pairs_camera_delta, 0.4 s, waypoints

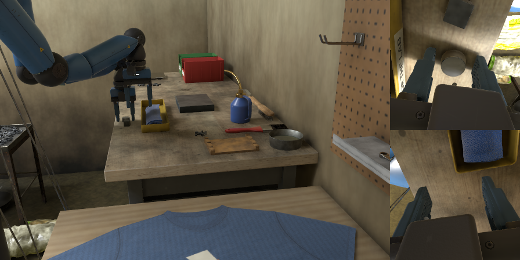R -199 -96 1304, 3 94 33, 99 -7 12, 66. L -280 -50 1469, 3 94 33, -99 7 -12, 49. Base. Camera 450, -3 -94 -33

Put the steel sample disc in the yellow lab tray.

R: position x=+0 y=+0 z=+0 | L: position x=+0 y=+1 z=+1 rotation rx=+0.4 ry=+0.1 rz=-0.2 grip=-49 | base forward=+0 left=+0 turn_left=+0.0
